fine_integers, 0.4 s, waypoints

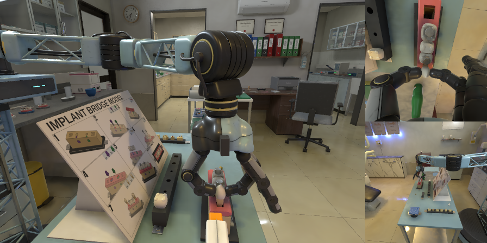R 911 -122 956, 5 0 -100, 99 15 5, 15, tips 0 -21 157, 30 95 176, 0 17 159, -30 99 175. Camera 917 -481 1224, -23 93 -29, 97 23 -1
91072,-12188,95637,20244,23602,521,1497,0,-2147,15711,3034,9471,17627,0,1680,15904,-3034,9892,17515

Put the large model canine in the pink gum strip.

91011,-12216,94560,20241,23597,512,46,0,-1495,15385,3034,9485,17650,0,488,15315,-3034,9931,17497
